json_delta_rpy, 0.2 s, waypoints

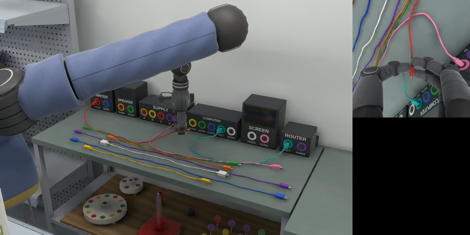R 757 -197 58, 0 1 -100, 72 69 1, 2, tips 0 -13 158, 15 9 161, -15 15 158. Base. Camera -396 -1181 824, 68 60 -42, 65 -76 -2

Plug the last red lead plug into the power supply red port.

{"arm": {"position": {"x": 0.1, "y": 24.2, "z": 11.8}, "rotation": {"roll": 0.2, "pitch": 0.5, "yaw": 9.1}, "grip": 0.00, "thumb": {"thumb_x": 0.0, "thumb_y": 20.2, "thumb_z": -15.3}, "index": {"index_x": 0.0, "index_y": -20.6, "index_z": -13.5}, "middle": {"middle_x": 0.0, "middle_y": -15.8, "middle_z": -9.4}}}
